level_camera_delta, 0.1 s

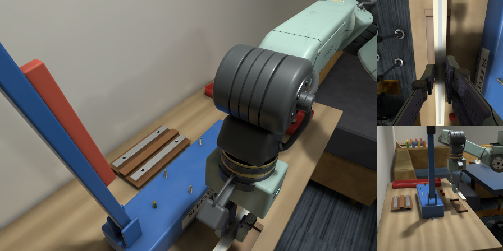R 64 365 200, 0 100 0, -79 0 61, 15. Base. Camera 461, -1 63 77, 100 2 0

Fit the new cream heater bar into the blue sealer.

R498474533500500500493 B500500500
